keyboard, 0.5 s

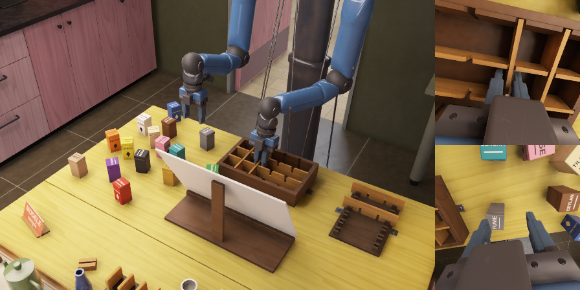R -88 925 1421, -1 100 0, -84 0 54, 62. L 156 1029 1269, -10 98 -16, -84 0 54, 18. Base. Camera 1074, 0 60 80, 100 0 0

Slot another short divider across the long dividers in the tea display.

L> d3 r38 s2 q1 z10
